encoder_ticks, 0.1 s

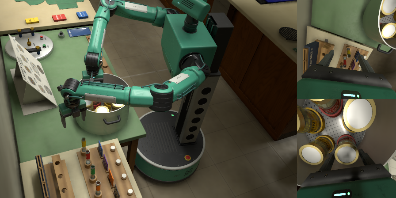R joints 103 6 -113 85 -74 70 163, 584 57 140, 0 0 -100, 100 1 0, 82. L joints 116 43 -122 71 112 -84 -49, 702 394 265, 0 -1 -100, -94 -33 1, 82. Torso joints 587. Base. Camera 697 1337 1392, -24 -66 -71, -97 22 12
3221,2119,763,3016,1203,2847,3899,82,3364,2540,665,2856,3323,1094,1487,82,587,0,0,2048

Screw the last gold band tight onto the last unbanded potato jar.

3209,2124,784,3016,1183,2865,3656,82,3364,2539,665,2856,3323,1094,1487,82,587,0,0,2048
